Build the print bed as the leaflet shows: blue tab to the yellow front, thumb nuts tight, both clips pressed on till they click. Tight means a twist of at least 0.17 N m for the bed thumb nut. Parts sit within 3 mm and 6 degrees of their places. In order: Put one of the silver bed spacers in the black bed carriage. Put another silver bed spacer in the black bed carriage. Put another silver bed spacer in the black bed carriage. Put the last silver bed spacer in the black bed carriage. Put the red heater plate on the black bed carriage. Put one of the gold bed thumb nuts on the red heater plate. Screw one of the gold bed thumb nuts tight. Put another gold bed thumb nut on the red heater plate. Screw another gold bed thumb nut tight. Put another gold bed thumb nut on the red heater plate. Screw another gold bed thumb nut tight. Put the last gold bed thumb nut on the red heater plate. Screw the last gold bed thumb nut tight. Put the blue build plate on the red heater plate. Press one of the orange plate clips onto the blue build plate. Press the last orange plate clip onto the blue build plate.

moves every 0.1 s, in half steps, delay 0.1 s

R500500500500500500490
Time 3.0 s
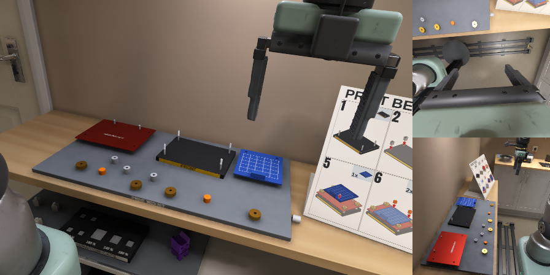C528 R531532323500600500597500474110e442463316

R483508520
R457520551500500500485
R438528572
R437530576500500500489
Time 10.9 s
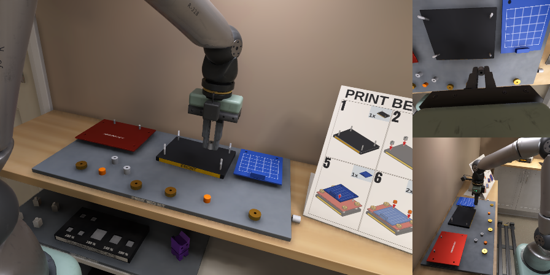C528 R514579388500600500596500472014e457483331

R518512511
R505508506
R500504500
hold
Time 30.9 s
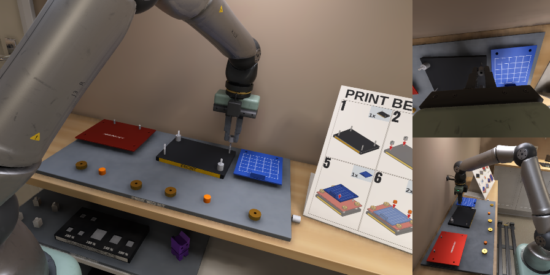C528 R525586411500600500596500473015e475495343

R500510500
R500512500
R500512500
R500510500
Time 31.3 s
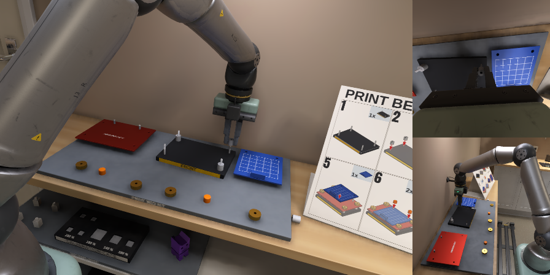C528 R525589412500600500596500473015e475495344

R500510500
R500510500
R500510500
R500510500
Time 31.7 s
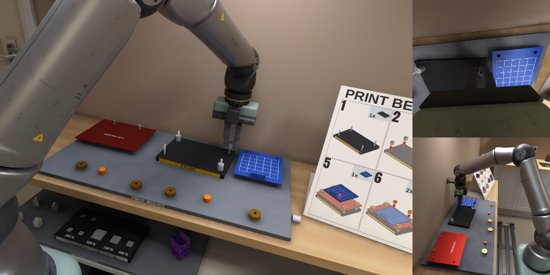C528 R525591412500600500596500473015e476496344

R500512500
R500512500
R500510500
R500510500
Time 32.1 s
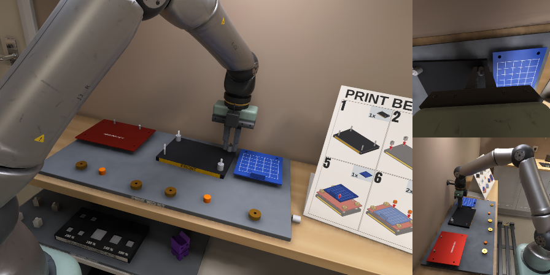C528 R525594412500600500596500472015e477497345

R500512500
R500508500
hold
R500500500
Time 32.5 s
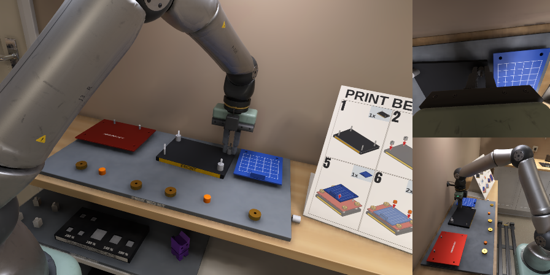C528 R525595411500600500596500473015e477497345

hold
hold
hold
hold
hold
R500500500500500500519
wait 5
R500470497500524500500
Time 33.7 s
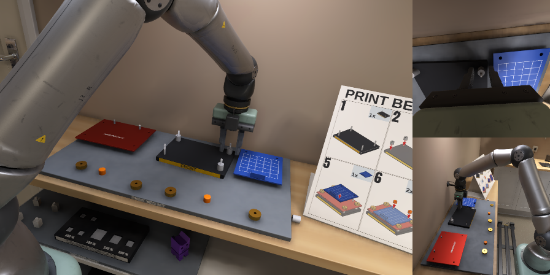C528 R525595411500600500596500473034e477497345

R503442495500550500500
R513444475500560500500
R529466454500560500500
R542488432500558500500
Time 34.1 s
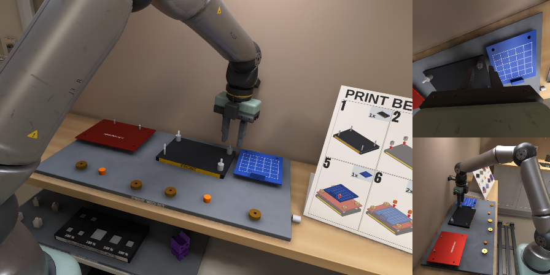C528 R527586408501600500580499440034e472493343

R545502421500556500497
R550508417500556500500
R550508414500556500500
R550508414500556500500
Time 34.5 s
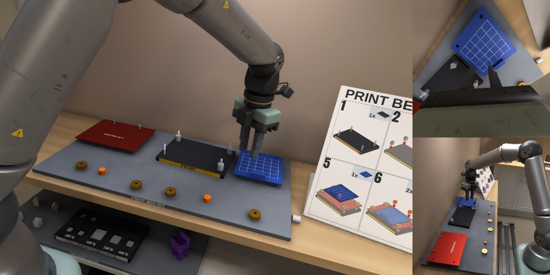C528 R537586390501600500547500412031e472491338

R550506417500556500500
R550508417500556500500
R548508418500554500497
R545506424500550500500
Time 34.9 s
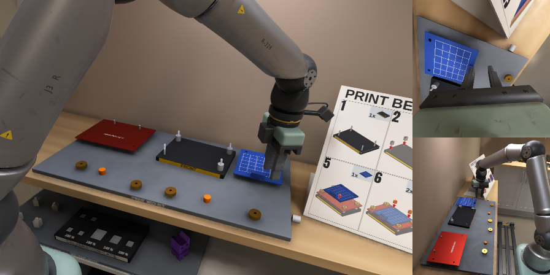C528 R548587372500600500506500400031e474492334

R538506435500544500500e518508481
R531506447500536500500
R524504461500526500500
R516502476500516500500
